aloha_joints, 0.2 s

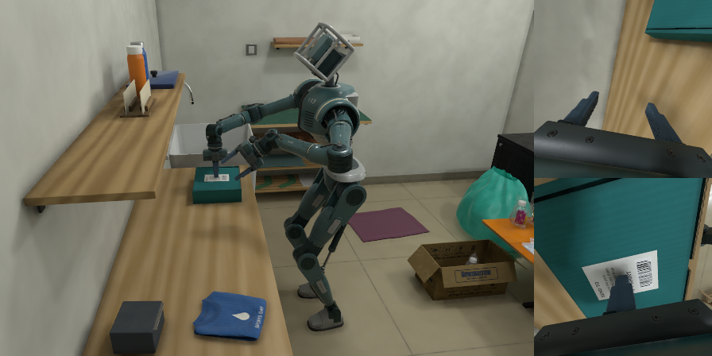R joints 72 8 -77 61 75 -82 -37, 550 5 79, 1 17 -99, -100 4 0, 0. L joints 62 76 -68 132 33 -62 -23, 495 291 227, 82 0 -57, -57 1 -82, 80. Torso joints 407. Base. Camera 567 1768 866, -13 -90 -42, -99 14 0
[1.079, 1.327, -1.179, 2.308, 0.569, -1.084, -0.401, 0.73, 1.254, 0.137, -1.342, 1.067, 1.310, -1.437, -0.643, 0.00, 0.407, 0.000, 0.000, 0.000]

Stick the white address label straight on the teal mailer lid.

[1.079, 1.327, -1.180, 2.307, 0.569, -1.083, -0.400, 0.73, 1.261, 0.145, -1.340, 1.086, 1.315, -1.446, -0.631, 0.00, 0.407, 0.000, 0.000, 0.000]
